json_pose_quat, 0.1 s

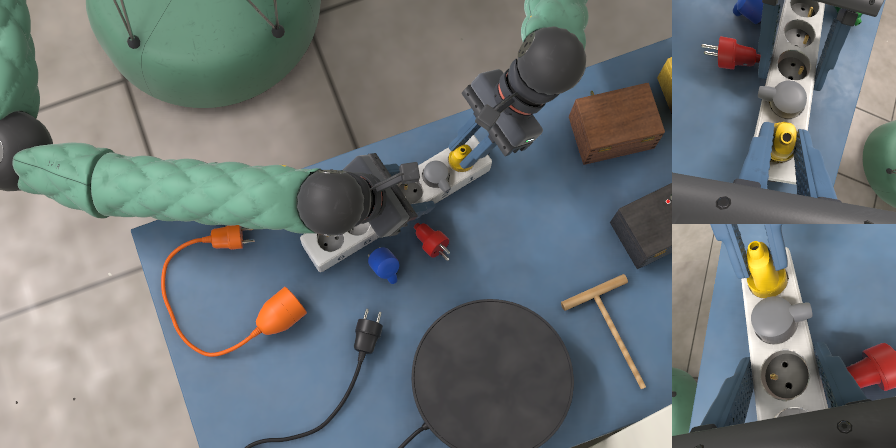R 854 129 835, -9 63 -77, 99 14 0, 55. L 842 213 870, 8 -59 -80, -99 -13 0, 20. Camera 1304 -105 2395, -28 7 -96, 39 92 -5
{"right": {"position": [0.854, 0.129, 0.835], "rotation": [0.253, -0.616, -0.713, -0.221], "gripper": 0.055}, "left": {"position": [0.842, 0.213, 0.870], "rotation": [0.205, 0.714, -0.626, 0.237], "gripper": 0.020}}

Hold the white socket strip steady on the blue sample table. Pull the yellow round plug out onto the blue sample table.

{"right": {"position": [0.854, 0.129, 0.824], "rotation": [0.251, -0.618, -0.712, -0.220], "gripper": 0.045}, "left": {"position": [0.842, 0.214, 0.874], "rotation": [0.208, 0.714, -0.624, 0.241], "gripper": 0.000}}
